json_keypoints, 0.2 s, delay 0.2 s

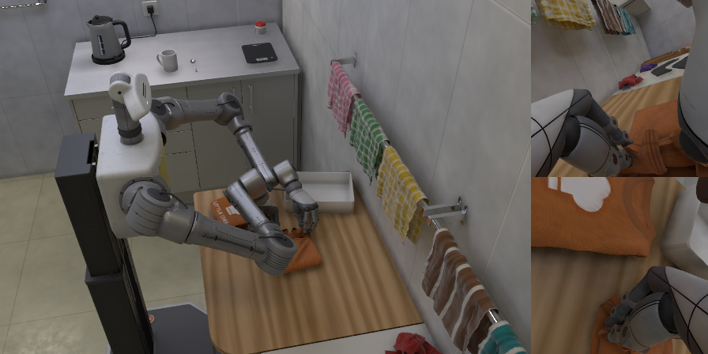R 446 34 41, 0 -62 -79, 50 68 -54, 0, tips 17 42 135, 26 56 136, 6 55 135, -11 51 131. L 587 35 41, -1 -48 -88, -50 76 -41, 0, tips 17 -40 134, 27 -55 136, 4 -55 136, -11 -51 131. Base. Camera 240 -1277 1400, 12 76 -63, 98 -18 -3
{"right": {"points": [445.7, 107.7, 135.2, 440.6, 26.8, 46.1, 450.5, 40.5, 35.4], "thumb": [17.1, 42.3, 135.2], "index": [25.7, 56.0, 136.1], "middle": [5.7, 55.0, 135.1], "ring": [-11.0, 51.5, 131.5]}, "left": {"points": [587.5, 92.9, 146.4, 581.5, 42.6, 37.1, 591.5, 27.4, 45.4], "thumb": [16.8, -40.1, 134.5], "index": [26.6, -55.2, 136.1], "middle": [4.2, -55.4, 135.7], "ring": [-11.0, -51.1, 131.4]}, "base": [0.0, 0.0, 0.000]}

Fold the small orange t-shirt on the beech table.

{"right": {"points": [444.5, 109.6, 137.3, 439.2, 28.8, 48.2, 449.2, 42.4, 37.5], "thumb": [17.1, 51.8, 129.2], "index": [24.0, 56.5, 134.1], "middle": [6.8, 61.0, 134.1], "ring": [-12.1, 66.0, 132.5]}, "left": {"points": [587.7, 96.0, 148.4, 581.9, 45.7, 39.1, 591.8, 30.5, 47.4], "thumb": [17.3, -50.1, 129.0], "index": [24.0, -55.7, 134.1], "middle": [6.2, -62.4, 134.2], "ring": [-12.0, -66.1, 132.9]}}
